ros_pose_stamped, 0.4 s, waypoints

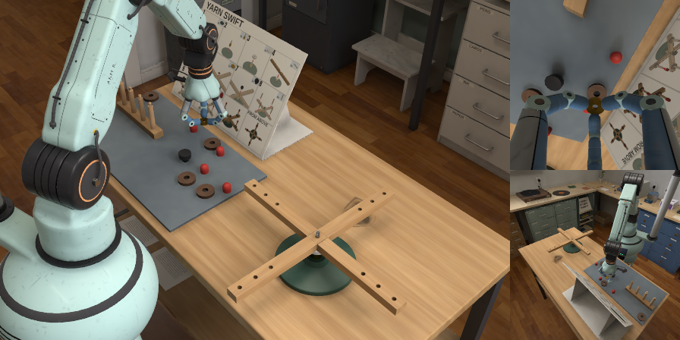R 483 85 84, 0 0 -100, 93 -37 0, 22, tips 0 -19 132, 16 9 132, -17 9 132. Base. Camera -504 -771 1039, 62 44 -65, 57 -82 -1
pose: {position: {x: 0.4828, y: 0.0854, z: 0.0842}, orientation: {x: -0.828, y: -0.560, z: -0.001, w: 0.001}}
gripper: {position: 0.0215}
thumb: {thumb_x: 0.0000, thumb_y: -0.0187, thumb_z: 0.1321}
index: {index_x: 0.0160, index_y: 0.0093, index_z: 0.1315}
middle: {middle_x: -0.0168, middle_y: 0.0090, middle_z: 0.1321}
base: {forward: 0.0000, left: 0.0000, turn_left: 0.000}

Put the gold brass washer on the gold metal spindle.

pose: {position: {x: 0.4367, y: -0.0249, z: 0.1021}, orientation: {x: -0.779, y: -0.627, z: 0.003, w: 0.002}}
gripper: {position: 0.0074}
thumb: {thumb_x: 0.0000, thumb_y: -0.0173, thumb_z: 0.1304}
index: {index_x: 0.0129, index_y: 0.0075, index_z: 0.1302}
middle: {middle_x: -0.0132, middle_y: 0.0079, middle_z: 0.1296}
base: {forward: 0.0001, left: -0.0001, turn_left: 0.000}
